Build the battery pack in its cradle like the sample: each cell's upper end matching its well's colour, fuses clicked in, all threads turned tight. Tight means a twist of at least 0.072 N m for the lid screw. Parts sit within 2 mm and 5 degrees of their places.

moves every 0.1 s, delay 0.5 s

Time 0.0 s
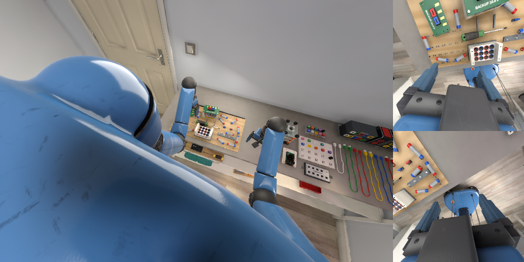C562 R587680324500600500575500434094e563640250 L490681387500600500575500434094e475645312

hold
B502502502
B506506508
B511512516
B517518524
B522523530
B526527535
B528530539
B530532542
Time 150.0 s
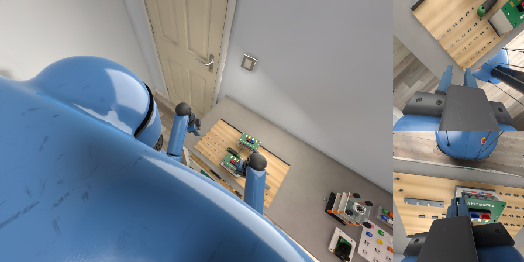C562 R564696288500600500408500540007e549652211 L503682347532595498495500400031e467652274

R500501500500559500500
R500501500500560500500
R500501500500560500500
R500501500500559500500
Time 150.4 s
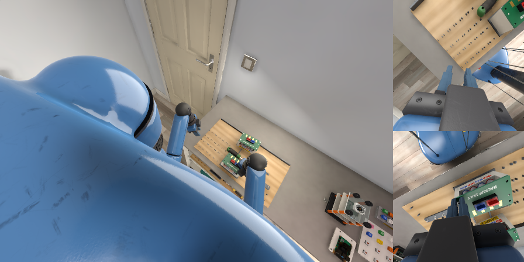C562 R564696288500600500455500589007e549652211 L503682347532595498495500400031e467652274

R500501500500559500500
R500501500500560500500
R500501500500559500500
R500501500500559500500
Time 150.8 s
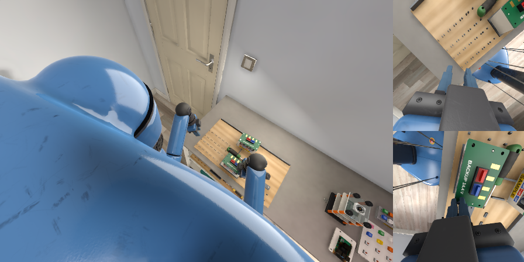C562 R564696288500600500542500591007e549652210 L503682347532595498495500400031e467652274

R500501500500560500500
R500501500500559500500
R500501500500559500500
R500501500500559500500
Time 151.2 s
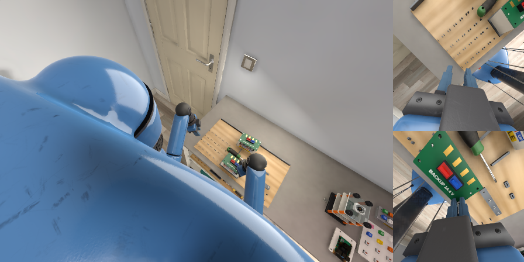C562 R564696288500600500597500525007e549652210 L503682347532595498495500400031e467652274

R500501500500559500500
R500501500500559500500
R500501500500560500500
R500501500500560500500
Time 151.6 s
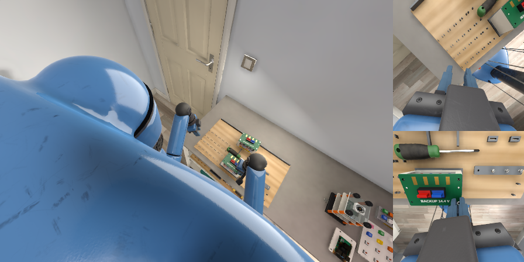C562 R564696288500600500580500440007e549652210 L503682347532595498495500400031e467652274

R500501500500559500500
R500501500500559500500
R500501500500559500500
R500501500500559500500
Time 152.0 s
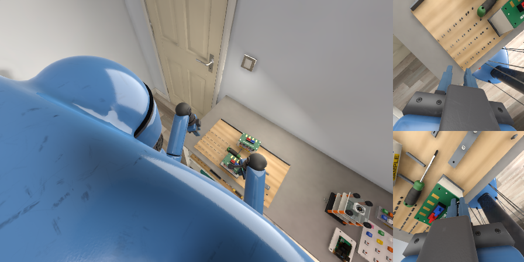C562 R564696288500600500503500400007e549652211 L503682347532595498495500400031e467652274

R500501500500556500510
R500501500500535500508
R500501500500512500500
hold
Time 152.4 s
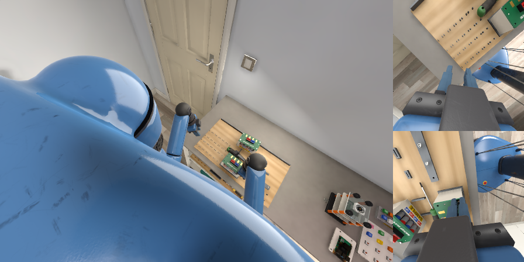C562 R564696288500600500424500435007e549652211 L503682347532595498495500400031e467652274

hold
hold
hold
hold
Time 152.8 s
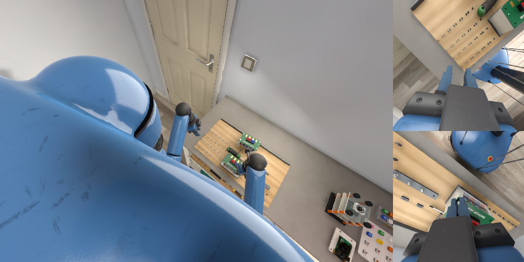C562 R564696288500600500400500493007e549652211 L503682347532595498495500400031e467652274

hold
hold
R500499500500476500500
R500499500500451500500
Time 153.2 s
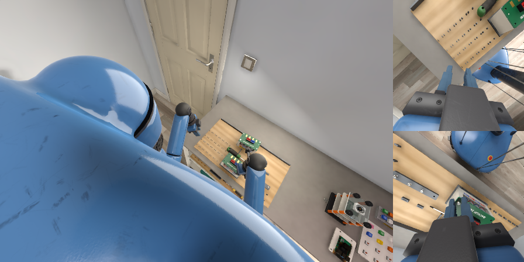C562 R564697288500600500400500493015e549652211 L503682347532595498495500400031e467652274

R500500500500442500500
R500500500500441500500
R500500500500441500500
R500500500500442500500
R499500499500442500500
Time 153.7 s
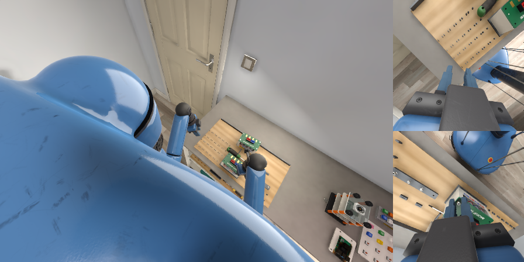C562 R564697288500600500402500479015e549652211 L503682347532595498495500400031e467652274

R499500499500442500500
R500500500500442500500
R501500501500441500500
R500499500500441500500
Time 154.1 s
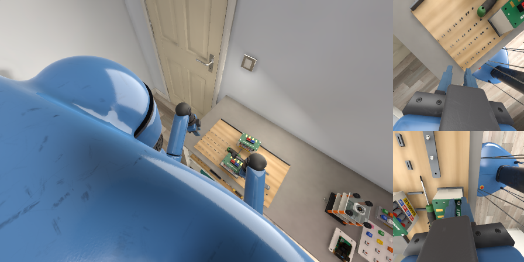C562 R564697288500600500455500411015e549652210 L503682347532595498495500400031e467652274

R500499500500441500500
R500500500500442500500
R500500500500442500500
R500500500500442500500
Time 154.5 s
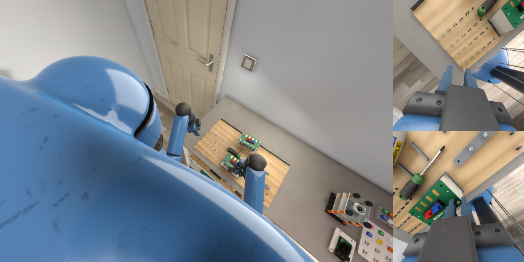C562 R564697288500600500541500409015e549652210 L503682347532595498495500400031e467652274

R500500500500441500500
R500500500500441499500
R500500500500442499500
R500499500500441500500
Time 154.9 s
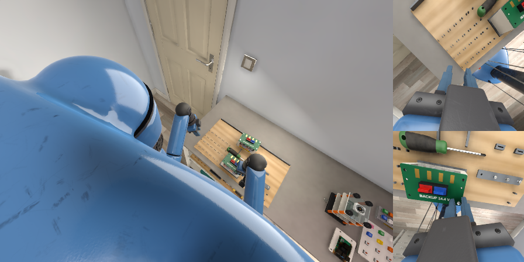C562 R564697288500600500597500475015e549652210 L503682347532595498495500400031e467652274

R500499500500441500500
R500500500500442500500
R500500499500442500500
R500500500500441500500
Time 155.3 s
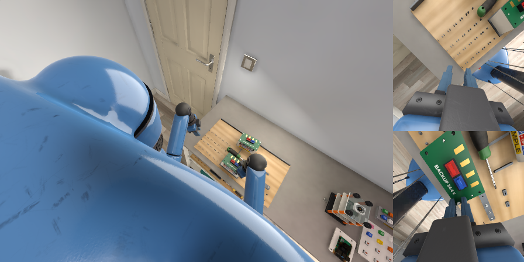C562 R564697288500600500580500560015e549652210 L503682347532595498495500400031e467652274

R500500500500441499500
R500500500500441499500
R500500500500445500485
R500500500500466500500
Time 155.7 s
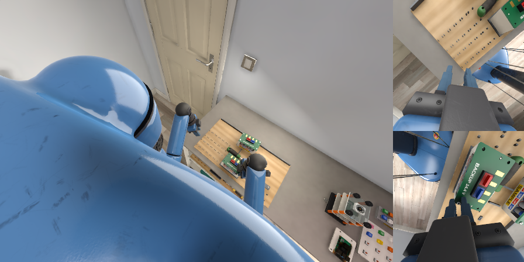C562 R564697288500600500504500600015e549652210 L503682347532595498495500400031e467652274

hold
hold
hold
hold
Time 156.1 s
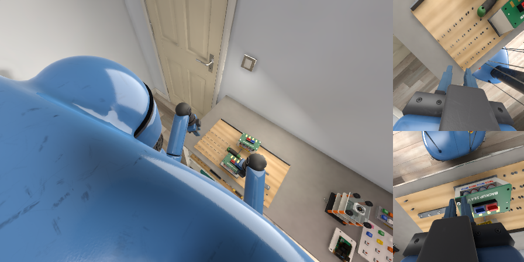C562 R564697288500600500424500565015e549652210 L503682347532595498495500400031e467652274

hold
hold
R500499500500525500500
R500499500500549501500
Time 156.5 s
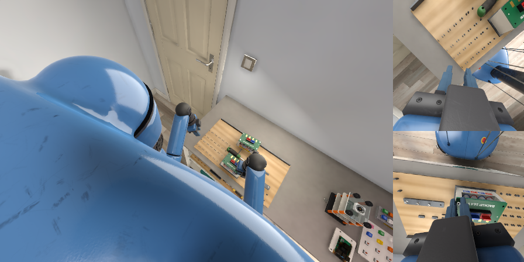C562 R564697288500600500408500540008e549652210 L503682347532595498495500400031e467652274

R500499500500557501500
R500499500500559500500
R499499500500559500500
R499500500500558500500
R500500500500558500500
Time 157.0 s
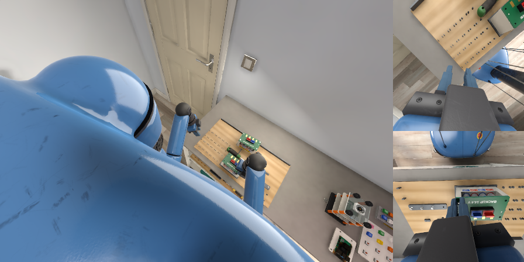C562 R564697288500600500422500562007e549652210 L503682347532595498495500400031e467652274

R500500500500559500500
R500500500500559500500
R500500500500559500500
R500500500500558500500
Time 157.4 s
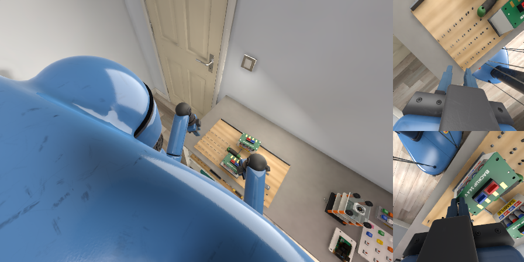C562 R564697288500600500499500600007e549652210 L503682347532595498495500400031e467652274

R500500500500558500500
R500500500500559500500
R500500500500559500500
R500500500500559500500
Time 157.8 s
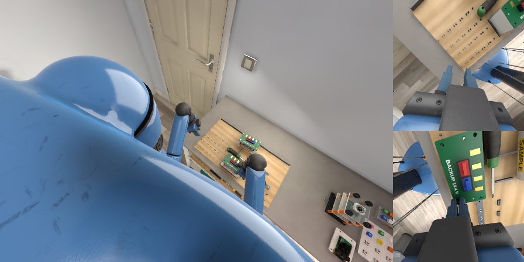C562 R564697288500600500577500563007e549652210 L503682347532595498495500400031e467652274

R500500500500558500500
R500500500500559500500
R500500500500559500500
R500500500500558500500
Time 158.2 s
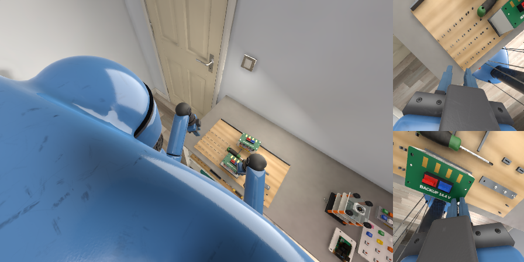C562 R564697288500600500598500479007e549652210 L503682347532595498495500400031e467652274

R500500500500559500500
R500500500500559500500
R500500500500558500500
R500500500500558500500
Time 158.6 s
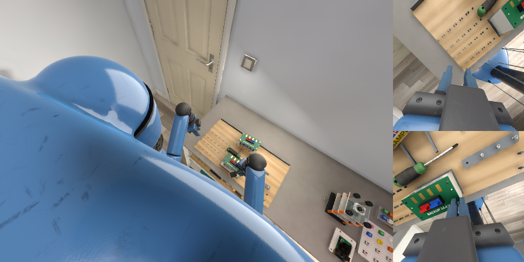C562 R564697288500600500545500411007e549652210 L503682347532595498495500400031e467652274

R500500500500559500500
R500500500500559500500
R500500500500555500510
R500500500500534500508
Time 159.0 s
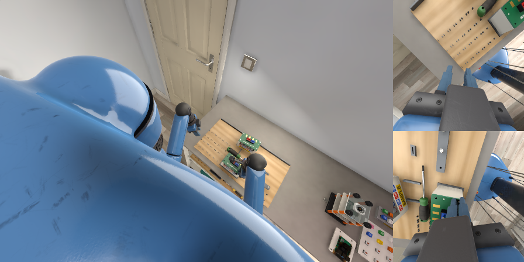C562 R564697288500600500459500409007e549652210 L503682347532595498495500400031e467652274

hold
hold
R500500500500500500500
hold
